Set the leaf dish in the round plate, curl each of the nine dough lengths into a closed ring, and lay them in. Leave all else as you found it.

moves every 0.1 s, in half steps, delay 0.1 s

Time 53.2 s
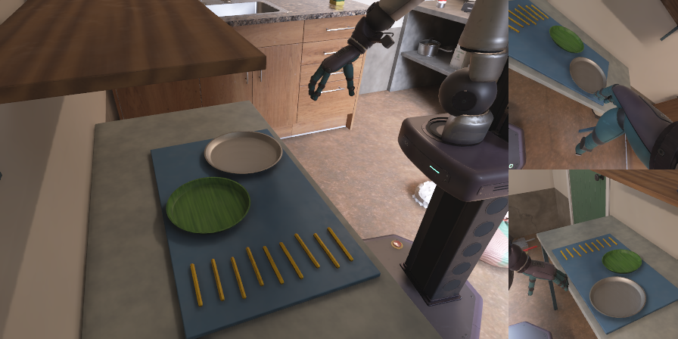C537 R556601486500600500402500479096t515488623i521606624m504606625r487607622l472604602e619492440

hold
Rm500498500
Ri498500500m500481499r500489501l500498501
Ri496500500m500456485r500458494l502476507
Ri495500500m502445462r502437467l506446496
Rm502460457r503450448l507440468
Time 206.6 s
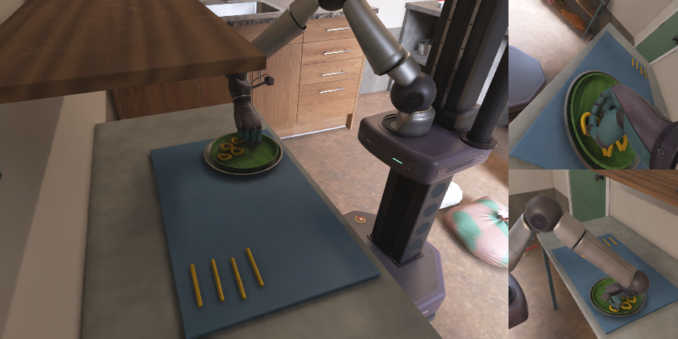C537 R496641479500600500534500406000t518537606i519554608m506543571r490541563l479539557e548532489

R502456500r500500502l500500501
R502436500i500501500m500500501
R502430498r500499501
R502448500
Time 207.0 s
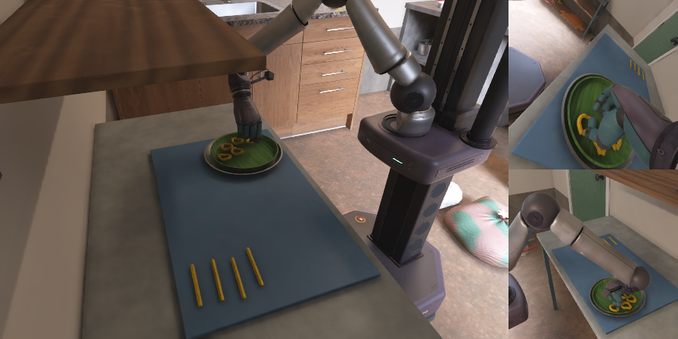C537 R496635479500600500534500406004t517533607i518561608m506543574r490541565l479539559e550530488

hold
R502490500
hold
hold
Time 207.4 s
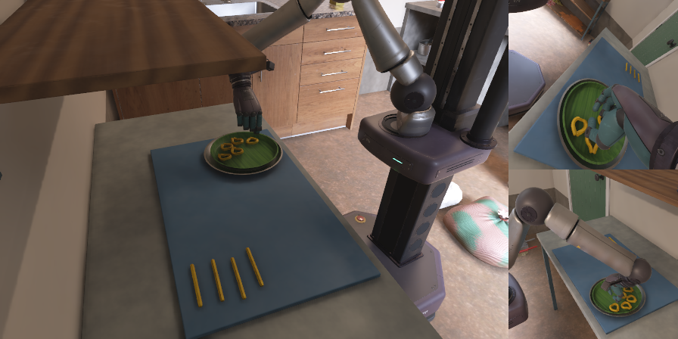C537 R496629479500600500534500406005t517533607i518561608m506543574r490540566l479539559e553527487

hold
Rt500499501i499501502
Rt501492509i498510511
Rt501479516i497526517
Rt499466516i497535513
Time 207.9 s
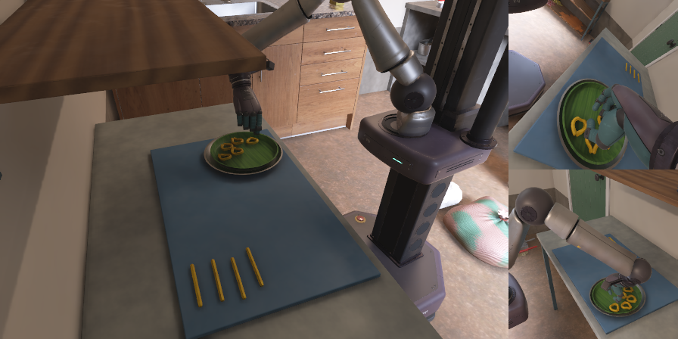C537 R496629479500600500534500406020t518524616i516574620m506543574r490540566l479539559e553527487

Rt498467508i499529504
Rt498478500i501517499
Rt498489497i501508498
hold
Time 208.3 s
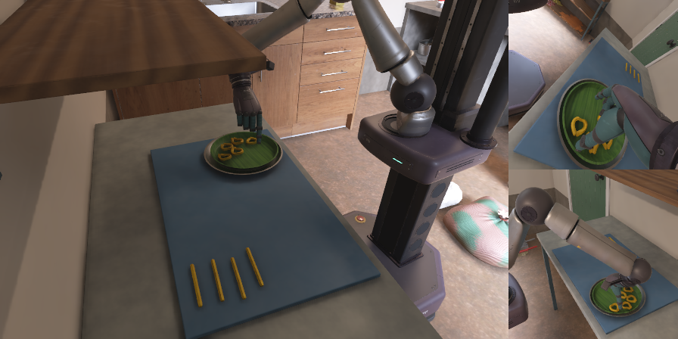C537 R496629479500600500534500406068t516491624i515604624m506543574r490540566l479539559e553527487

hold
Rt500499500
hold
hold
hold
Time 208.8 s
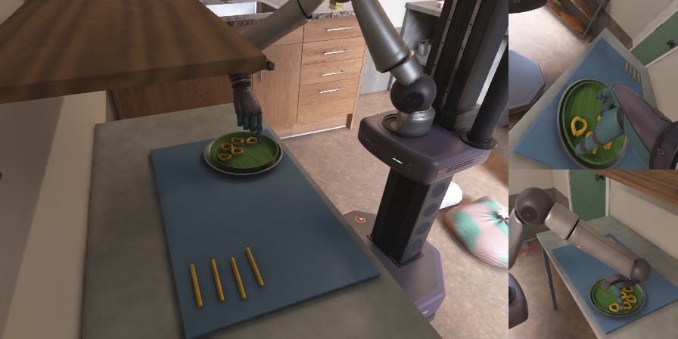C537 R496629479500600500534500406071t515487623i515604624m506543574r490540566l479539559e553527487

R502500468t500502501i500498501
R501498435t500512501i500488501
R500498396t500511501i500488501
R500498376t500513501i500489500
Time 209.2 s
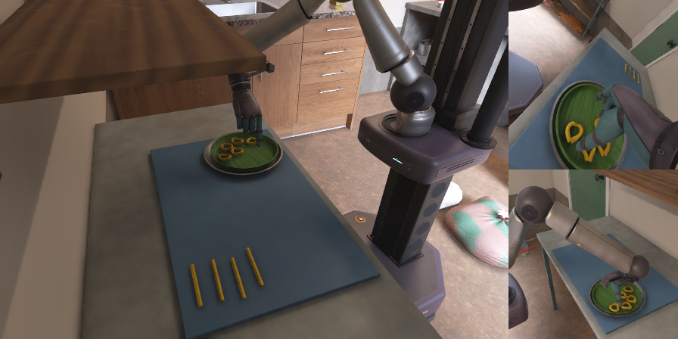C537 R496629470500600500534500406056t515497624i515593626m506543574r490540566l479539559e553526484

R500498364t500512500i500490500
R501498360t500512500i500489500
R501498360t500511500i500491500e497496447
R501498360t500503500i500498500e494500444
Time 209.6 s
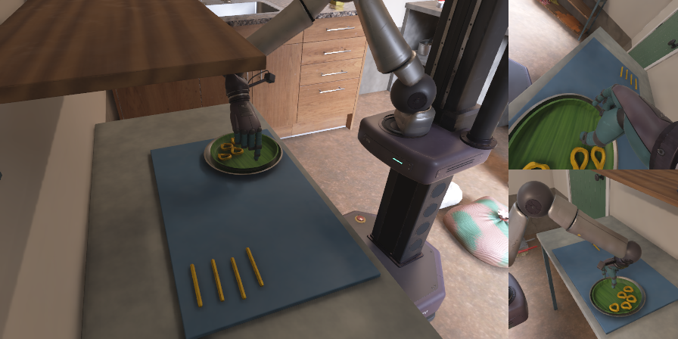C537 R495629450500600500534500406038t515510625i515582626m506543574r490540566l479539559e553525479

R501498360498502502500t500508499i500493499m500500497r500501498l500500498
R501498360t500502500i500499500m500501500r500501500l501500500
R499498360i500496500m500500501r500500501l500500501
R499498360t500499500i500502500l500500501
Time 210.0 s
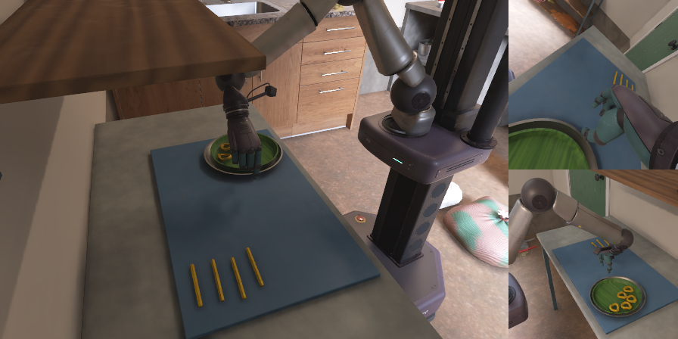C537 R495629427500600500533500406030t515516624i515577625m506544573r490541565l479539559e552526470

R499498360
R501498360500502500500
R501498360
R501500360
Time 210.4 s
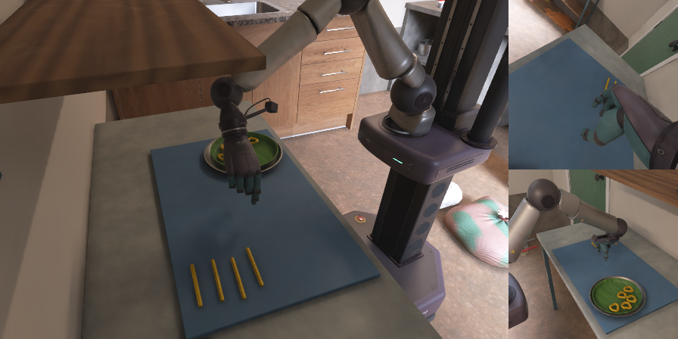C537 R495629403500600500533500406031t515515624i515578625m506543575r490540566l479539560e550529460

R499502360e485536424
R499504360
R500510362
R501516368
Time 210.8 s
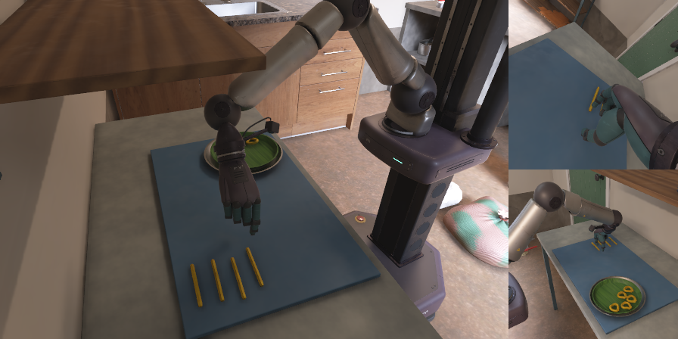C537 R494629380500600500532500405031t515515624i515578625m506543575r490540566l479539560e547534448

R501524391
R500528421
R500528455
R500522480
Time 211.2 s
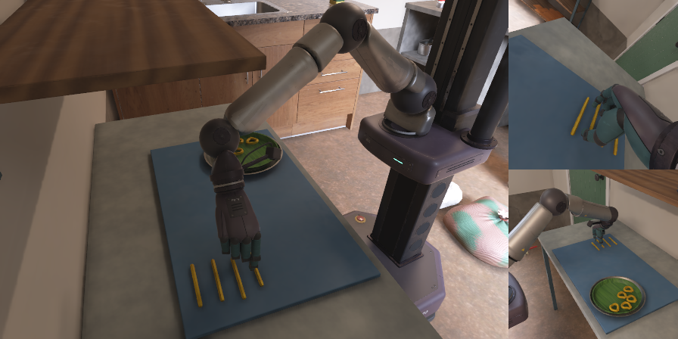C537 R494633362500600500532500405031t515515624i515578625m506543575r490540566l479539560e544543437

hold
hold
hold
R501500504
hold
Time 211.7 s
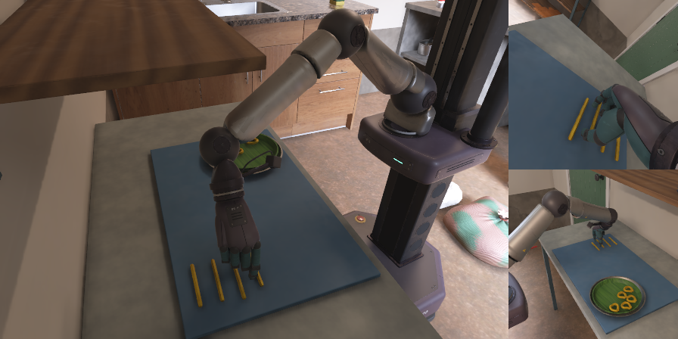C537 R494636360500600500532500405031t515515624i515578625m506543575r490540566l479539560e543546435

hold
R499506504500502500500t500488500i500512500
R499512506t500486500i500515500
R501516506t500488500
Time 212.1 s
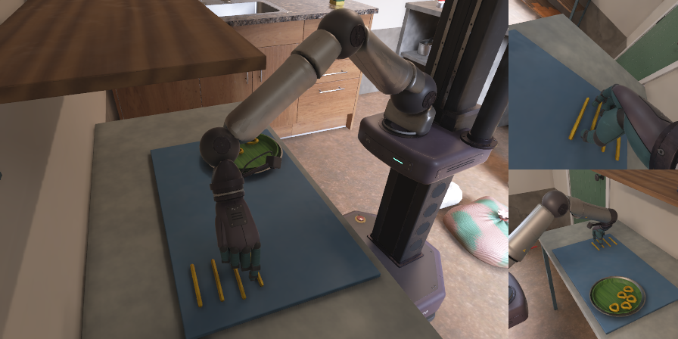C537 R494636360500600500532500405040t515509624i515585626m506543575r490540566l479539560e543546436

R505514505
R513508506i500501500
R521502508
R528498511
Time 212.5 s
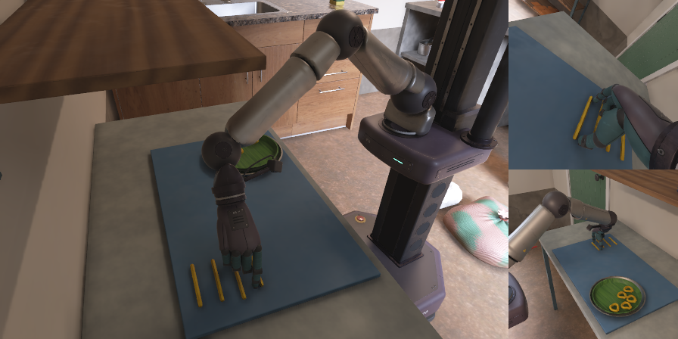C537 R495639361500600500532500405053t515501624i515593625m506543575r490540566l479539560e543546436

R530498512
R528498511
R525498511
hold
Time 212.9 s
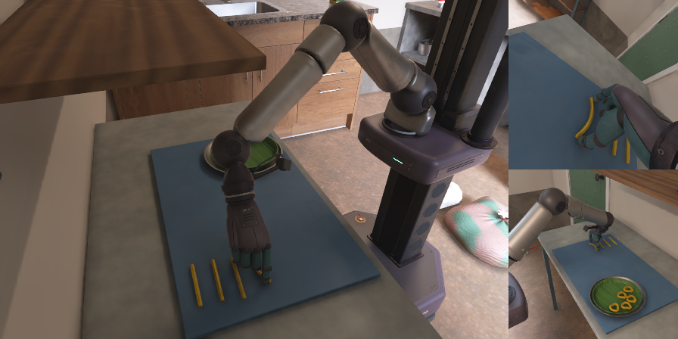C537 R500639363500600500532500405053t515501624i515593625m506543575r490540566l479539560e545542438

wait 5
R502498502
R501498504
hold
hold
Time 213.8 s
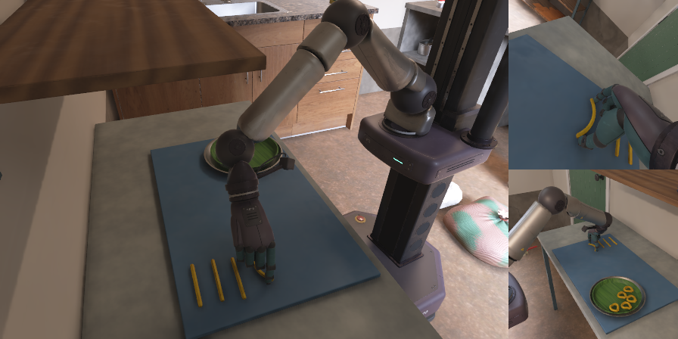C537 R501639363500600500532500405053t515501624i515593625m506543575r490540566l479539560e546541438

hold
R509498504t500506500i500494500
R519498506t500512500i500488500
R525498509t500512500i500488500
R525498511t500511500i500488500
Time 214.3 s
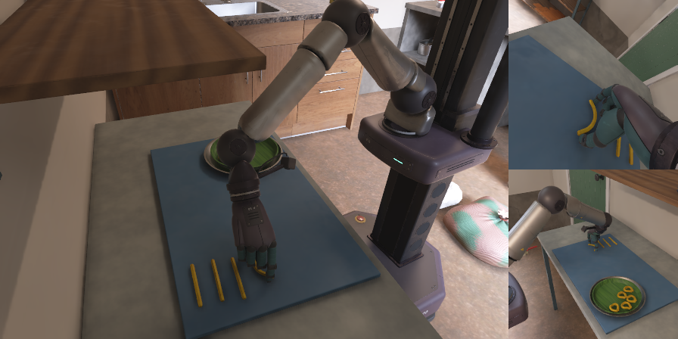C537 R502639364500600500532500405044t515506624i515587625m506543575r490540566l479539560e546540438

R521498510t500511500i500488500
R517498507t500509500i500488500
R513498506t500509500i500488500
Rt500509500i500488500
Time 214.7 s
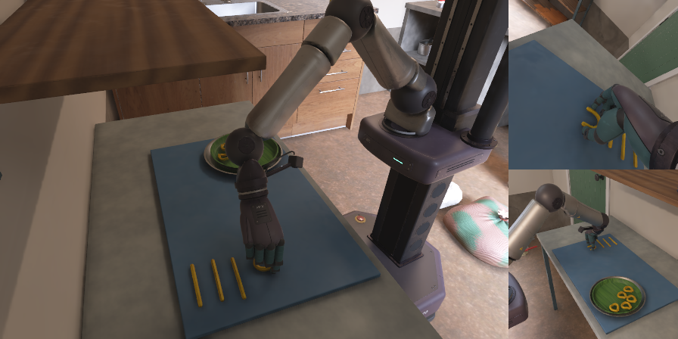C537 R506639365500600500531500405023t515520624i515572626m506543575r490540566l479539560e547538440

Rt500510500i500494500
R502498502t500502500
Rt500500499i500497499m500500499r500500499l500500499
Rt500499499i500496499m500500498
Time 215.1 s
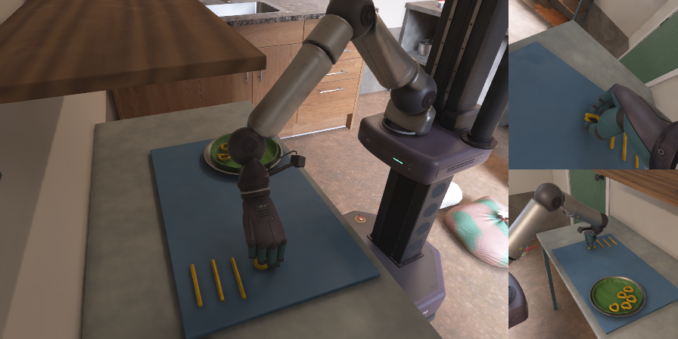C537 R507639365500600500531500405008t515529625i515562626m506543575r490540566l479539560e548537440

R502498502r500500498
Ri500498500
hold
hold
hold
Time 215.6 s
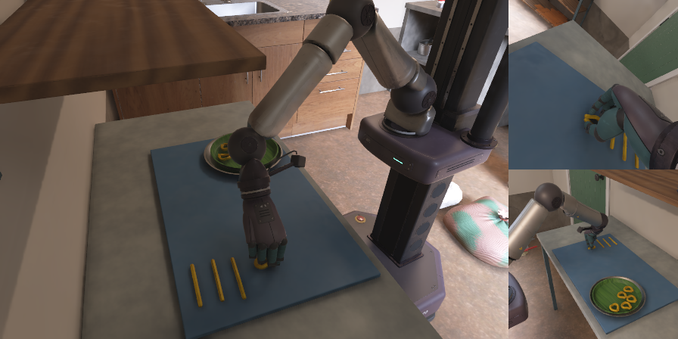C537 R507639365500600500532500405007t515529624i516558625m507543572r490540564l479539558e548537440

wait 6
Rt500502500m500500499l501501499
R502496502i500499499r500500499
Rm500500498l500500498
R502498502i500499500r500501499l500500499
hold
Rr500500499
Rt500501500i500499500
hold
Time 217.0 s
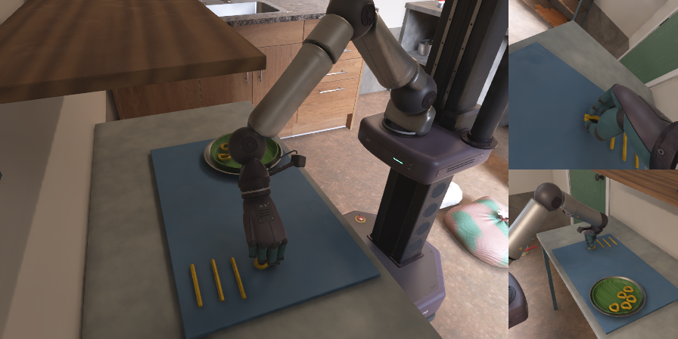C537 R507639365500600500531500405005t515530624i516556625m507543571r490541563l479540557e548537440

Ri500499500
Rt500501500i500499500
hold
Rt500501500i500499500
hold
R500498502
hold
Rm500500501r500500501
hold
hold
Rl500500501
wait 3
R504492503t500498501i500503501m500500501r500500501e509496496
R504484503500508502500t500489501i499515501m500500502l500500501
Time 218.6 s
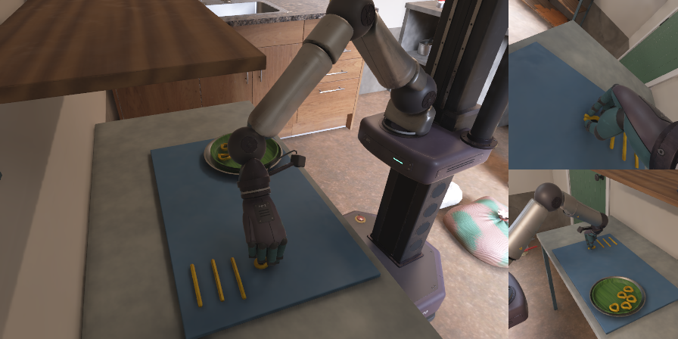C537 R507639365500600500532500405003t515531624i516555625m507543571r490540563l478540558e548537440

R500482500500542502500t500480501i499526501r500500502
R494484497500584500500t500479500i499527500m500500502l500500501
R491490496498618500500
R486496498500634500500
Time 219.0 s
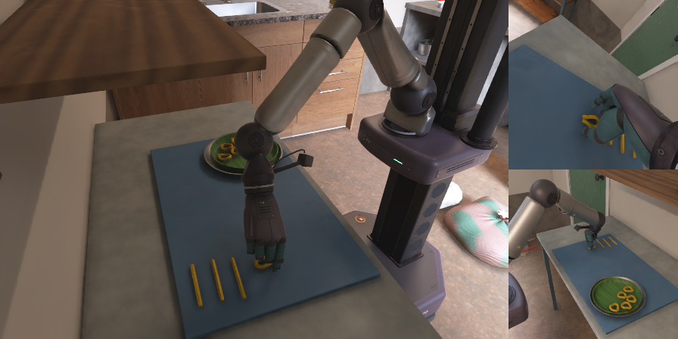C537 R507636365500600500504500400037t515511625i515582626m507543574r490540565l478540559e556531439

R488500500500628500500
R490500500500616502500
R494500501497604504500e635508382
R496502499499598504500e646534368
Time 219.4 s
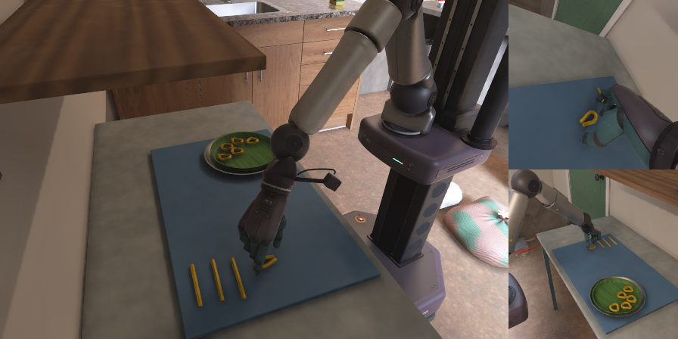C537 R505637364501600501443501418042t515507624i515586626m507543574r490540566l478540559e569527430

R498506500500596502500
R498504498499574504500
R500504498499544504500
hold
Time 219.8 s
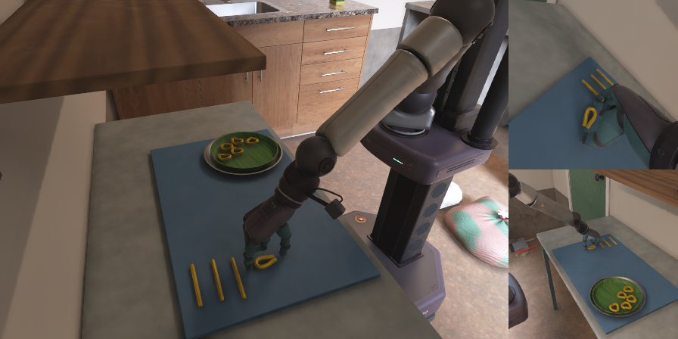C537 R504638364501600499408500461043t515507624i515586626m507543574r490540566l478540559e595536407

hold
hold
hold
hold
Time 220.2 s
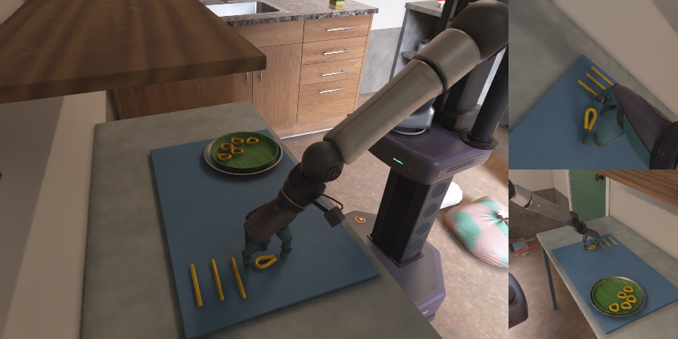C537 R504639364500600499406500465043t515507624i515586626m507543574r490540566l478540559e596537405

R501500504t500509500i500494500
Rt500513500i500490500
R501498508t500512500i500490500
R501498508t500510500i500488500
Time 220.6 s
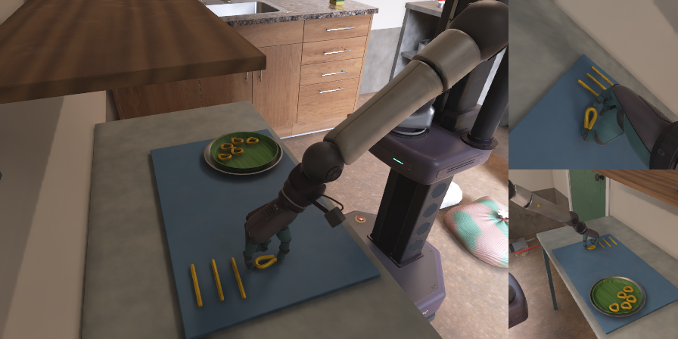C537 R504639364500600500406500465030t515517625i515579626m507543574r490540566l478540559e596537405

Rt500499499i500496499
Rt500501499i500495499m500500498r500500499l501500499
Rt500502499i500496499m500500497r500500498
Rl500500498
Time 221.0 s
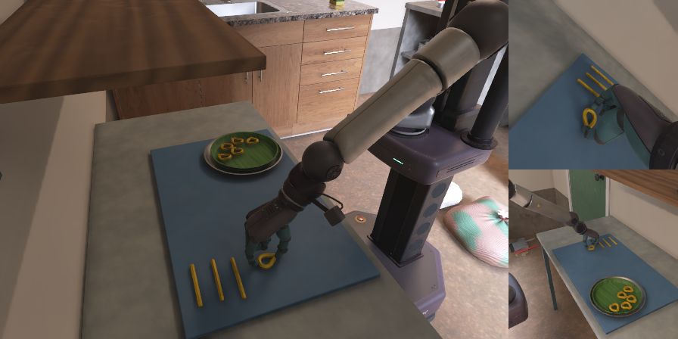C537 R504639365500600500406500465022t515520624i515571625m507543573r490540565l479540559e596537406

Rt500503500m500500498r500500498
Rl500500499
hold
Ri500498500
hold
Rt500501500
R500496502t500500501i500501500
R500494502t500494501i500507501m500500502r499500501l500500501
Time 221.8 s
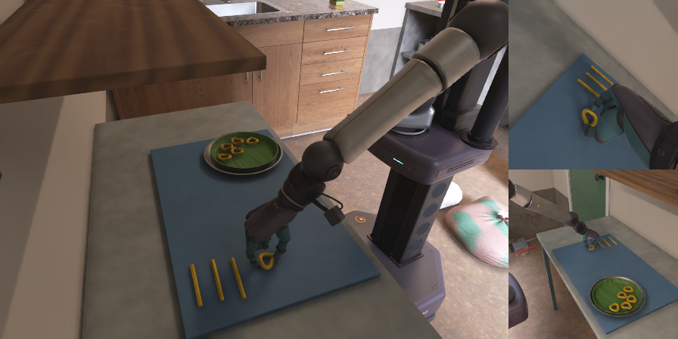C537 R504639365500600500406500465017t515523624i515568625m507543570r491540563l479540557e596537406

R500488502t500488500i500514500r500500502l500500502
R502482502t500487500i500514500m500500502r500500502
R502480502m499500502r500500502
Rt500496500l500500501
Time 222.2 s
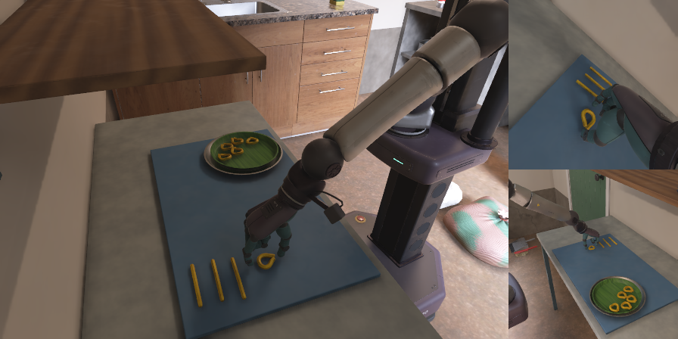C537 R504637365500600500406500465036t515511625i515582625m507543573r490540565l478540559e596536406

hold
hold
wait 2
Rt500498500i500504500
Rt500491501i500510501
